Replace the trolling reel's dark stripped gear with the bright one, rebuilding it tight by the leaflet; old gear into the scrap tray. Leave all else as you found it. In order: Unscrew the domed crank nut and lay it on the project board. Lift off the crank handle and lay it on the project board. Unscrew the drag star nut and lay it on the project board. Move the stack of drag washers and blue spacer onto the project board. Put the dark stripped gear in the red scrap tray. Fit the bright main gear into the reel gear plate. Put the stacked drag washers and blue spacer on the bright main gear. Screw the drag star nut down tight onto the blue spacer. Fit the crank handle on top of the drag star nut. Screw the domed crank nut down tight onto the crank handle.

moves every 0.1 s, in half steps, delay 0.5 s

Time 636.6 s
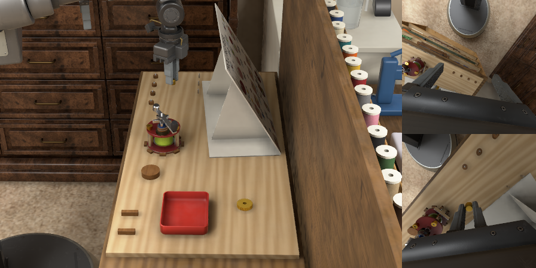C533 R475739675499600500554501584018e466637623 L415694692500600500478500597110e431609749

R499516498
hold
hold
hold
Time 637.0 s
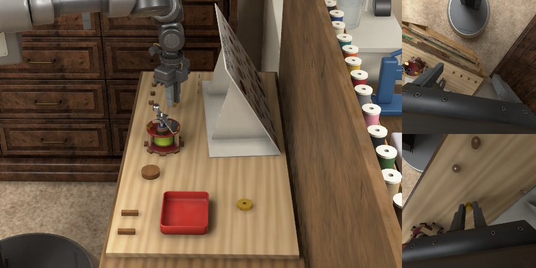C533 R476756675500600500559500580018e465650626 L415694692500600500478500597110e431609749

R500500500500500500510
R500500500500500500509
hold
hold
R500490500
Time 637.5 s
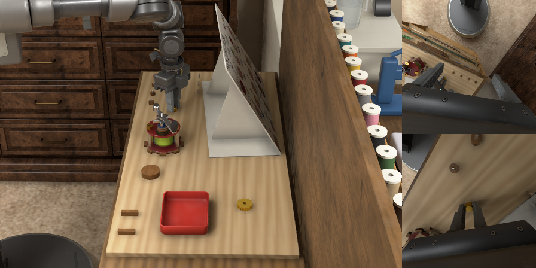C533 R476758675500600500560500580018e465652626 L415694692500600500478500597110e431609749

R500472500
R499444498e505452491
R498414496500504500500e504430485
R499396492500508500500
R499388487500512500500
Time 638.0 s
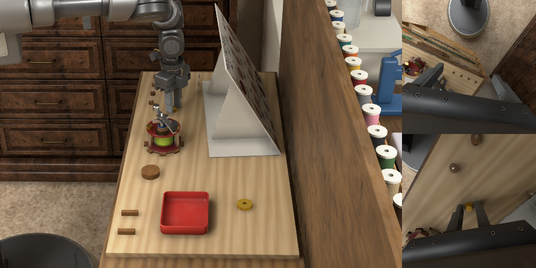C533 R476758675500600500560500580027e465651626 L415694692500600500478500597110e431609749

R496390476500514500500
R496396460498516501500
R493412440498516501500
R492434421500516500500
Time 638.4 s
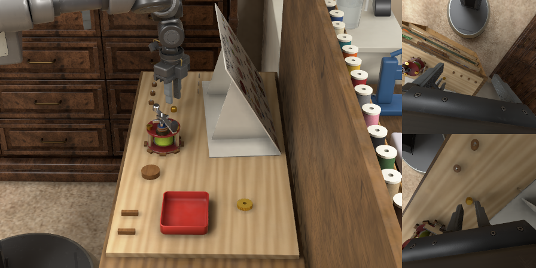C533 R476745675500600500561500579027e466639623 L415694692500600500478500597110e431609749

R489462404501518502500
R489484394501518502500
R488498386498518501500
R488500386498516501500e488492396
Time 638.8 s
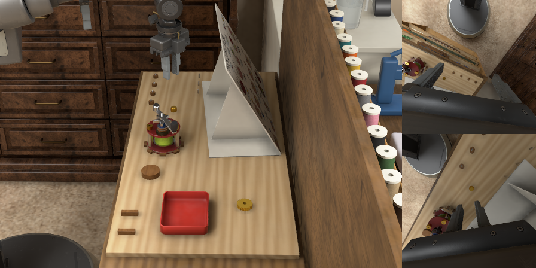C533 R475723669501600500569500573027e466624613 L415694692500600500478500597110e431609749

R487502394498514501500
R488506407500512500500
R491512428500508500500
R495518452
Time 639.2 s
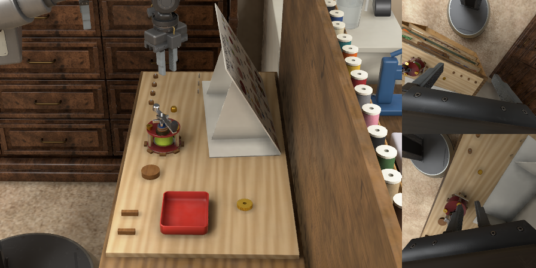C533 R473716649500600501577499564027e467620591 L415694692500600500478500597110e431609749

R497518477498502501500
R499510494
hold
hold
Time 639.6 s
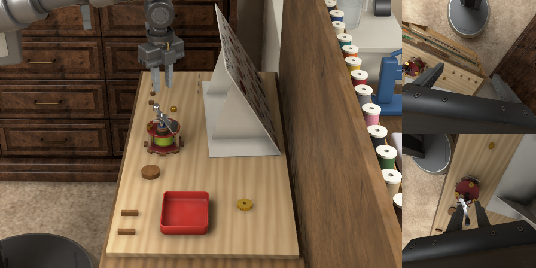C533 R471717628501600500583499556027e464620572 L414694692500600500478500597110e430609749

hold
R499514498
R501532497
R500548500
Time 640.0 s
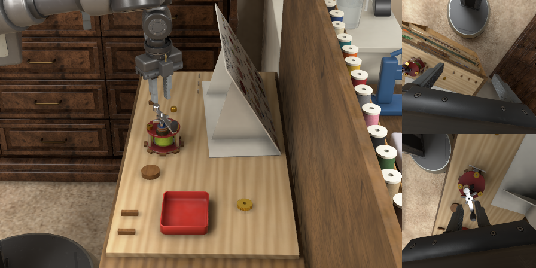C533 R471720624500600500584500555027e463622570 L415694692500600500478500597110e430609749

R500554500
R500546500
R499534498
R500518500
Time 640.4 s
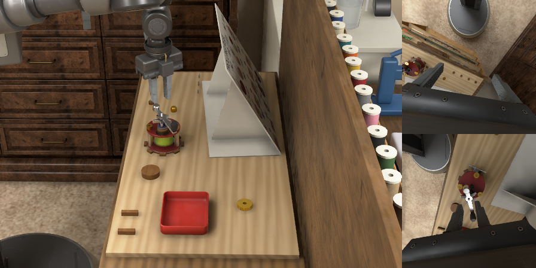C533 R470721624500600500584500555027e464624570 L414694692500600500478500597110e430609749

hold
hold
R500500500500500500485
hold
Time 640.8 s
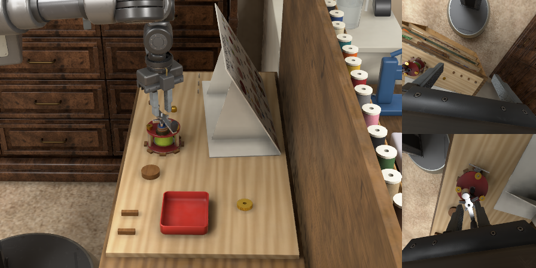C533 R471731624500600500584500555027e466631572 L415694692500600500478500597110e430609749

hold
hold
hold
hold
R500498500500500500492
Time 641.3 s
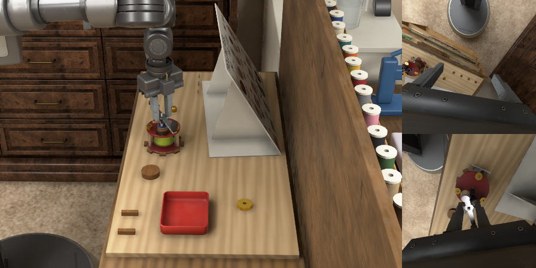C533 R471733624500600500584500555027e466632572 L415694692500600500478500597110e430609749

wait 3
R500482500
R501464497e493470494
R508454483500506500500e487462480
R516456467500512500500e481466462
R533468440500520500500e476480445
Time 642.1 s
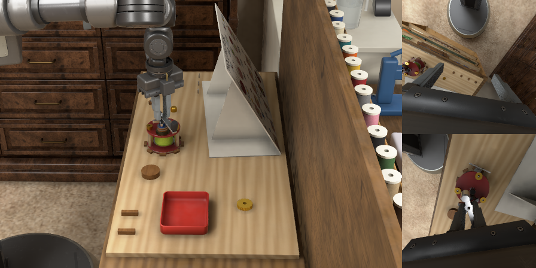C533 R471733623500600500584500555017e466632572 L415694692500600500478500597110e430609749

R545484417500526500500e472492436
R550498409500530500500
R549506411500532500500
R544526424500532500500
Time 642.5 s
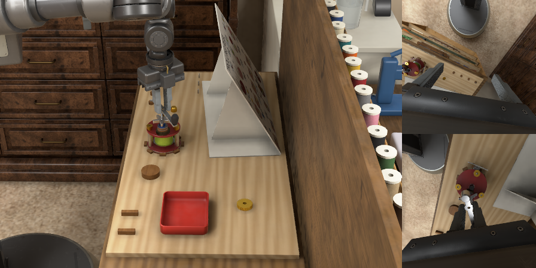C533 R472725620500600500586500552017e463626568 L415694692500600500478500597110e430609749

R534552437500532500500
R523580457497532499500
R518596471499532498500
R511602484500530500500
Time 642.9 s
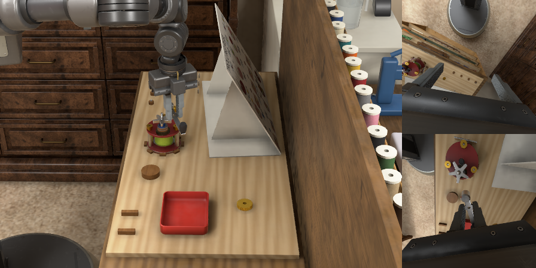C533 R482723603500600501594500533017e458626555 L415694692500600500478500597110e430609749

R505598491500526500500e509576505
R501582497499516498500e506564508
R497564499499508498500e503548507
R498544501
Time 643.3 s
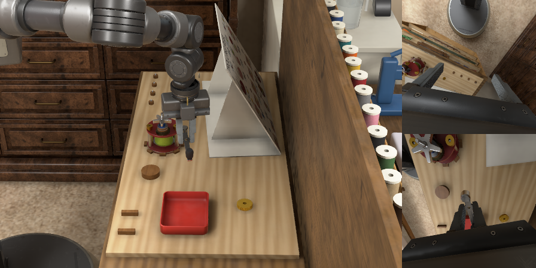C533 R488738594500600500599500511017e458636551 L415694692500600500478500597110e430609749

R499528503
R500514500
hold
hold
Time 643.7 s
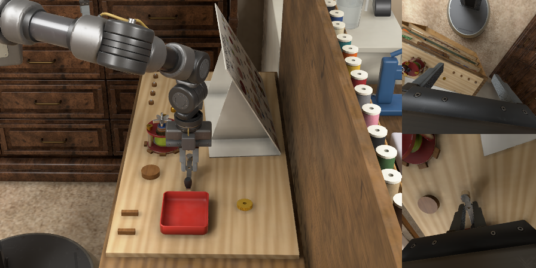C533 R488755592500600500600500498017e459649553 L415694692500600500478500597110e430609749

hold
R500500500502500499511
hold
hold
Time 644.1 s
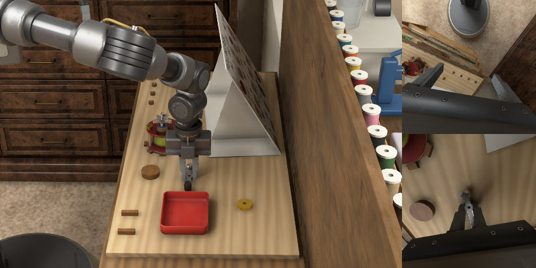C533 R488759592500600500600500498017e460652554 L415694692500600500478500597110e430609749

hold
R500496500
R498480501
R498456501500504500530
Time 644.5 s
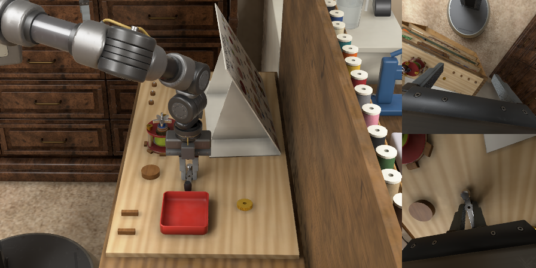C533 R488759592500600500600500498020e459652553 L415694692500600500478500597110e430609749

R498426501500522500500
R497400503498544501500
R494386507498572501500
R489388509501590502500
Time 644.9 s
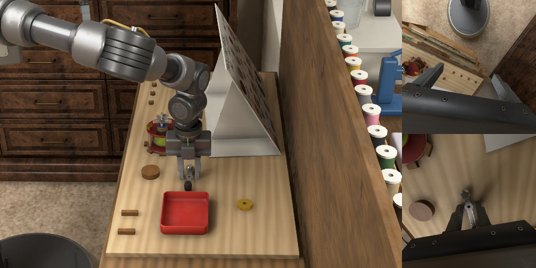C533 R488758592500600500600500498028e459651553 L415694692500600500478500597110e430609749

R479400518501598502500e487452486
R468422527498596501500e495442504
R455454541498594501500e504460514
R442480558501594502500e511484526
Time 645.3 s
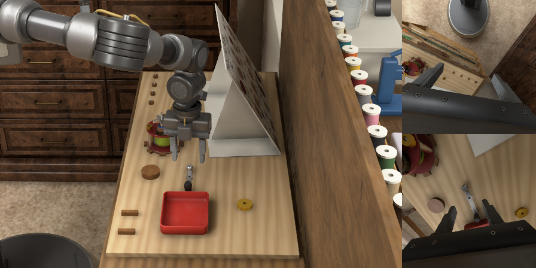C533 R488739593500600500595500470058e457641549 L415694692500600500478500597110e430609749

R439496576501600502500e524500544
R445502589501604502500e533502562
R464502594500594500500e538486582
R485506587500574500500e534486583
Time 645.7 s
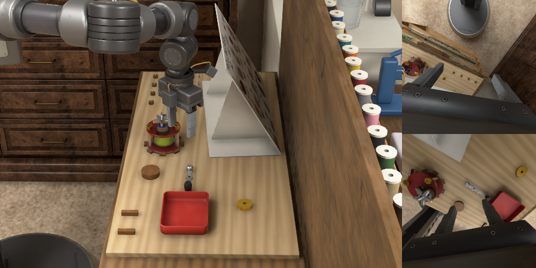C533 R482723598501600500556500417058e456631548 L415694692500600500478500597110e430609749

R497514563501548502500
R500522535501528502500
R500516511500514500500
hold
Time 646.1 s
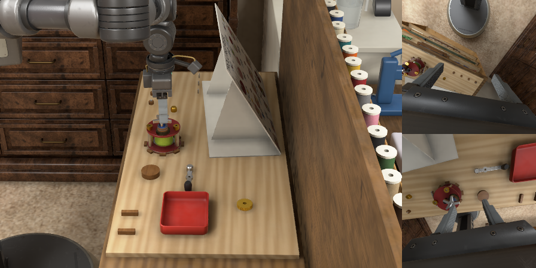C533 R471723615500600500490500400058e461630560 L415694692500600500478500597110e430609749

hold
hold
hold
R501500502
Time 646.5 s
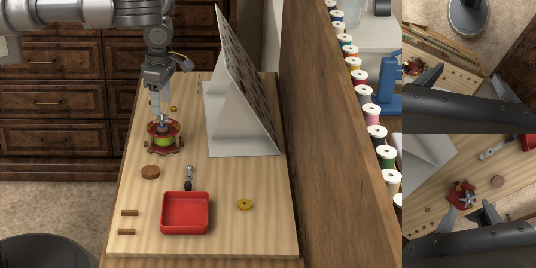C533 R471726624500600500466500406058e465632569 L415694692500600500478500597110e430609749

hold
hold
R500500500
hold
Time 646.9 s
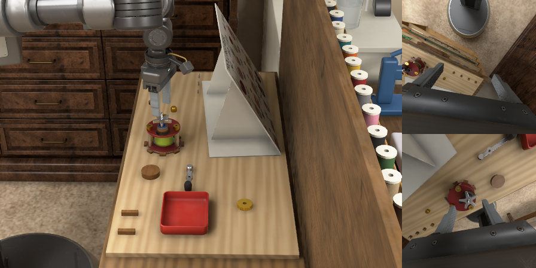C533 R470726623500600500466500406058e465632569 L414694692500600500478500597110e430609749

hold
R500508500500542500500
R500518500500580500500
R500530500500586500500
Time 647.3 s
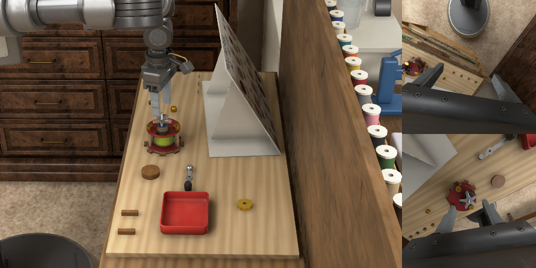C533 R471726623500600500466500406058e465632569 L415694692500600500478500597110e430609749

R500536500500570500500e504528500
R500536500500542500500e503526503
R500530500e503520501
R497520499500502500500e502510504
Re501500502
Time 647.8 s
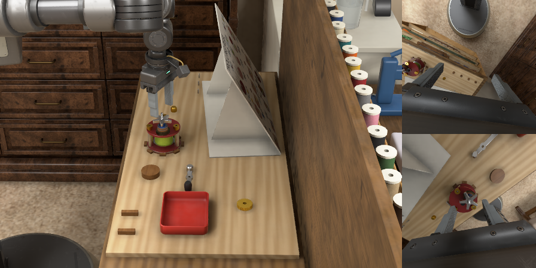C533 R471729624500600500436500423058e465636569 L415694692500600500478500597110e430609749

hold
hold
hold
hold
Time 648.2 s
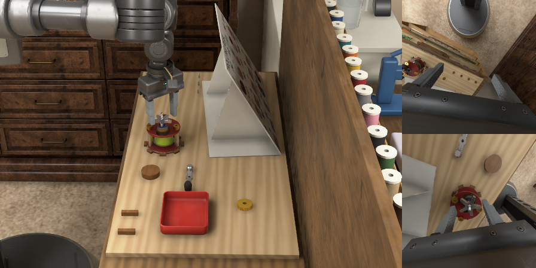C533 R471735624500600500419500442058e466640570 L415694692500600500478500597110e430609749

hold
R498498501
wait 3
R500500500500500500479
hold
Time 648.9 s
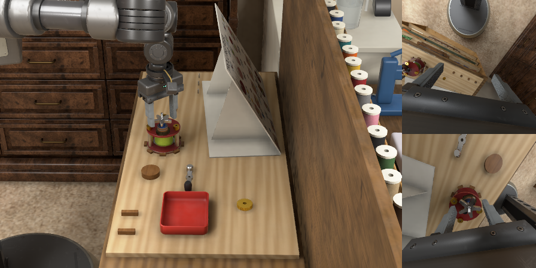C533 R471736624500600500419500442058e466639570 L415694692500600500478500597110e431609749

hold
hold
R500500500500482500500
R500500500500450500500
R500500500500416500500
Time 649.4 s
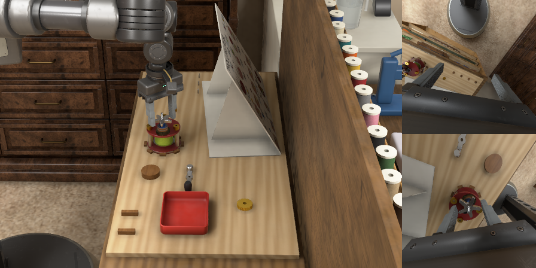C533 R471736624500600500419500442048e466639570 L415694692500600500478500597110e431609749

R500500500500390500500
R500500500500378500500e501486506
R500498500500374500500
R500498500500376500500
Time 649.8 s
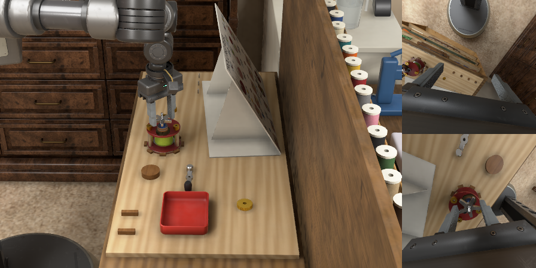C533 R471736624500600500428500430048e466639570 L415694692500600500478500597110e431609749

R500498500500374500500e501484506
R500498500500374500500
R500498500500374500500
R500498500500376500500
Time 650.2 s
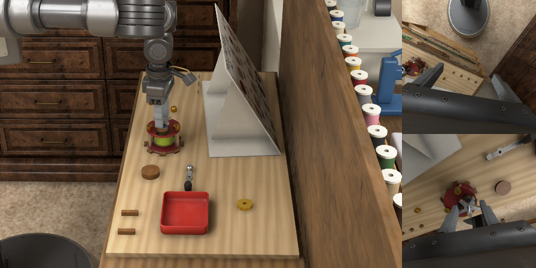C533 R470736624500600500502500400048e466637571 L414694692500600500478500597110e431609749

R500498500500376500500e500482509
R500498500500374500500
R498498501500374500500
R498498501500374500500e499506494
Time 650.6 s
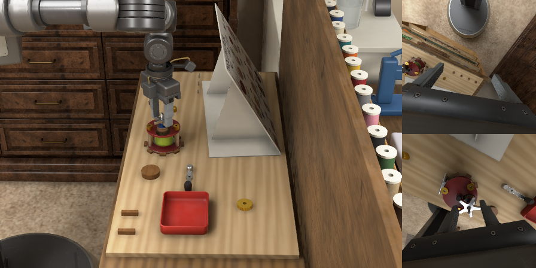C533 R471736623500600500578500438048e466634572 L415694692500600500478500597110e431609749

R498498501500372500500
R500500500501372502500
R498500501501374502500
R498498501500402500500e500486511
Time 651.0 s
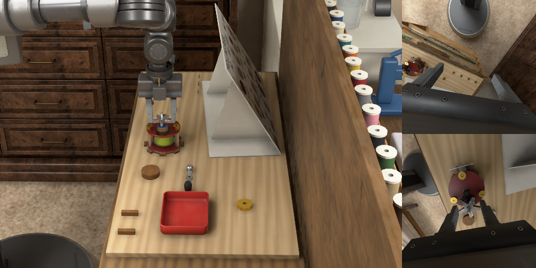C533 R471736623500600500598500520048e466632573 L415694692500600500478500597110e430609749

R498500501500448500500
hold
hold
hold
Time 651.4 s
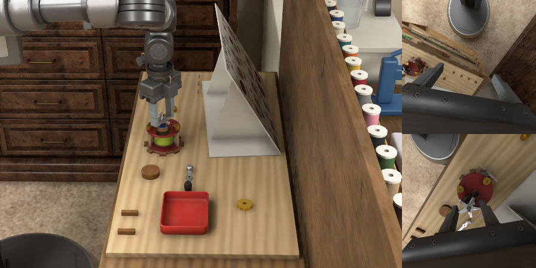C533 R471735623500600500545500589048e466632573 L415694692500600500478500597110e430609749

R498500501500500500510
R498500501500500500507
hold
hold
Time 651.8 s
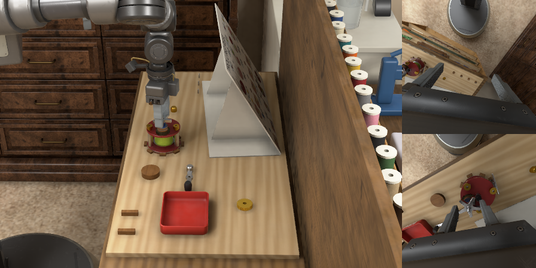C533 R471735623500600500524500597048e466630574 L415694692500600500478500597110e430609749

hold
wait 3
R502498499500520500500
R502498499500552500500
R500500500500584500500
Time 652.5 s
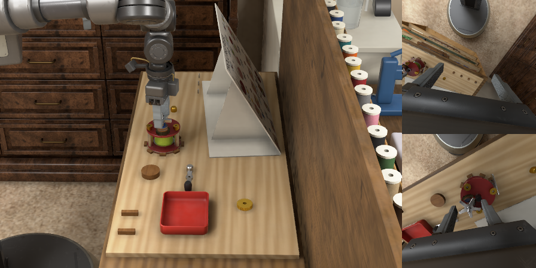C533 R470735624500600500524500597055e466631574 L415694692500600500478500597110e430609749

R498500501500606500500
R500500500500618500500e499510494
R500500500500624500500
R500500500500626500500
R500500500500626500500
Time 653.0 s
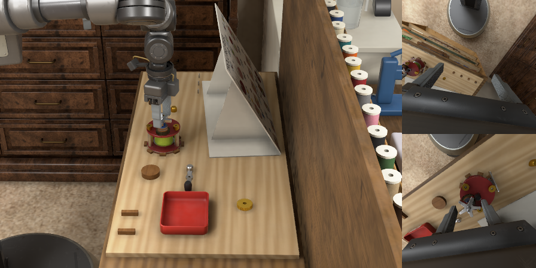C533 R471735623500600500546500589055e466632573 L415694692500600500478500597110e430609749

R500500500500624500500e500510496
R500500500500624500500
R498500501500624500500
R498500501500624500500
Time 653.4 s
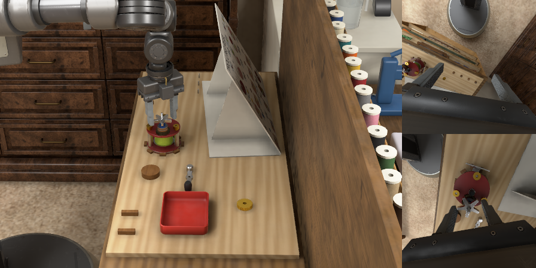C533 R471735624500600500596500526055e466635571 L415694692500600500478500597110e430609749

R500498500498624501500e500510496
R500500500500624500500
R500500500500624500500
R498500501500624500500e499508494
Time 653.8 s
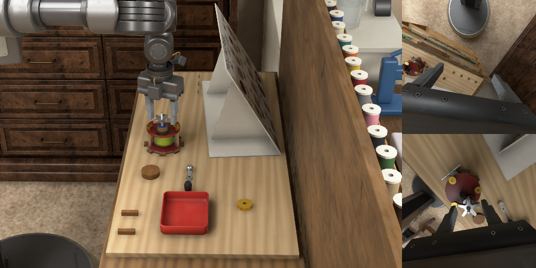C533 R471735624500600500582500443055e466637570 L415694692500600500478500597110e431609749

R500500500498624501500
R500500500498624501500
R500500500500624500500e499510494
R498500501500624500500e501488502
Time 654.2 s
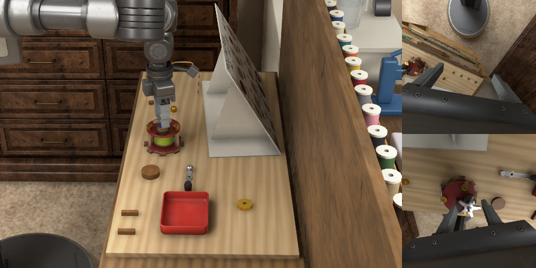C533 R471735623500600500510500400055e466640569 L415694692500600500478500597110e430609749

R498500501500624500500
R500500500500624500500e500498500
R500500500500626500500
R500498500500624500500
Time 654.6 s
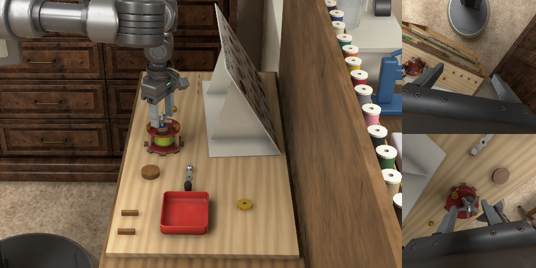C533 R471735624500600500430500429055e466642568 L415694692500600500478500597110e430609749

R500500500500624500500e501492502
R500500500500624500500
R500498500500606500500e500496500
R498500501501572502500
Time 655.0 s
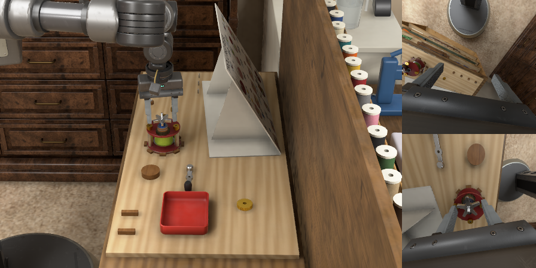C533 R471736624500600500400500508055e466641569 L415694692500600500478500597110e430609749

R500500500500538500487
hold
hold
R498500501500500500500
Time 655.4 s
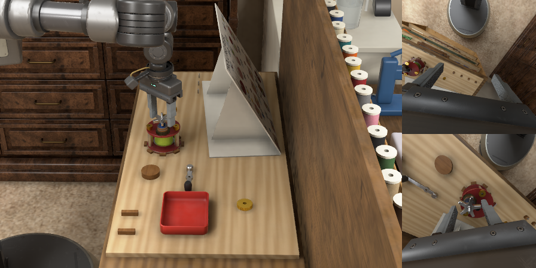C533 R471735624500600500441500581055e466641569 L415694692500600500478500597110e431609749

hold
R498500501500500500492
R498500501500480500500
R500500500500448500500e501488502
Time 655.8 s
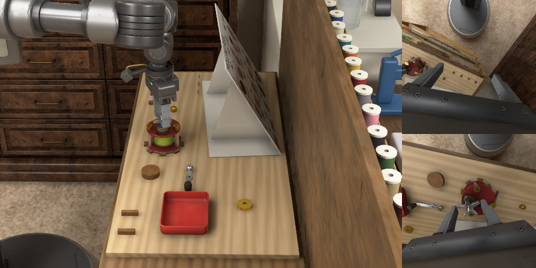C533 R471735624500600500463500593048e466642569 L415694692500600500478500597110e430609749

R500498500500414500500
R500498500500392500500
R500498500500378500500
R500498500500374500500e501486506
R500498500500374500500
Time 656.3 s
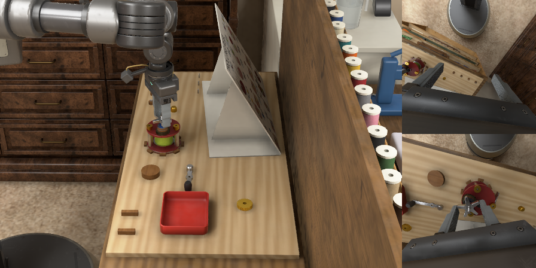C533 R471735624500600500448500586048e466641569 L415694692500600500478500597110e431609749

R500498500500374500500
R500498500500372500500e501484506
R500498500500372500500
R500498500500374500500
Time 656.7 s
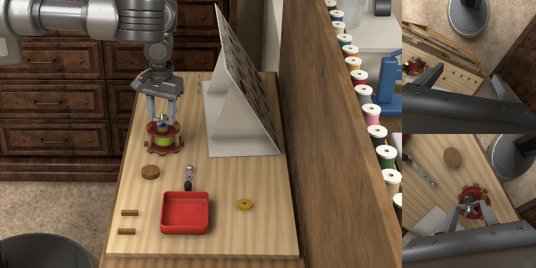C533 R471735624500600500402500522048e466639570 L415694692500600500478500597110e431609749

R500498500500374500500e500484504
R500498500500372500500
R500498500500374500500e500482511
R500498500500372500500
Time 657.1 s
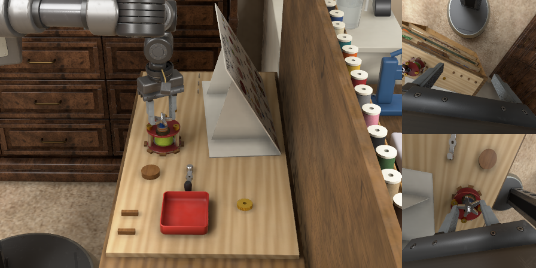C533 R470735624500600500422500438048e466636571 L415694692500600500478500597110e430609749

R500498500500374500500
R500498500500374500500
R500498500500374500500e499502494
R500498500502374499500
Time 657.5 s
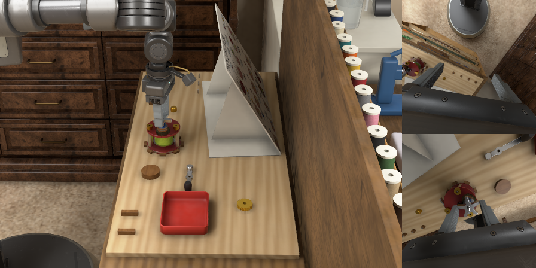C533 R470735624500600500500500400048e466633572 L415694692500600500478500597110e430609749

R500498500502374499500
R500498500500372500500
R498498501500374500500e500502500
R498498501500374500500
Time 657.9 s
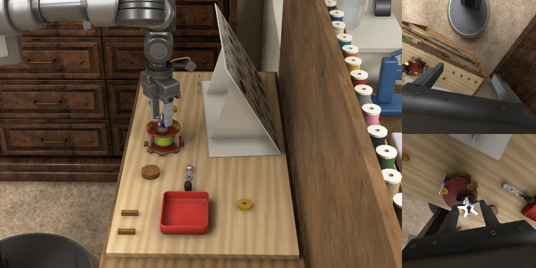C533 R471735623500600500577500437048e466632573 L415694692500600500478500597110e430609749

R498498501500372500500
R498498501500372500500
R498498501500372500500
R498498501500400500500e500488511
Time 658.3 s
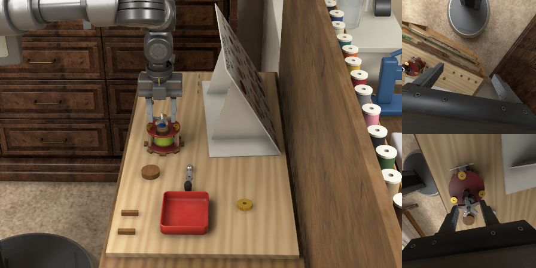C533 R471735623500600500598500520048e466632573 L415694692500600500478500597110e430609749

R498498501500448500500
hold
hold
hold
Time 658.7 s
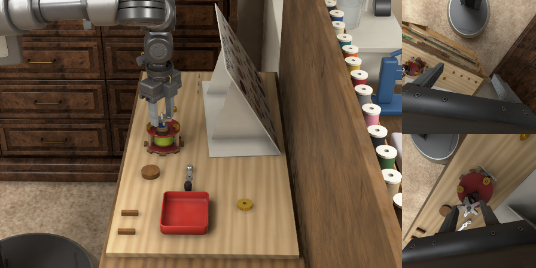C533 R471735623500600500546500589048e466631573 L415694692500600500478500597110e430609749

R498498501500500500510
R498500501500500500507
hold
R500500500
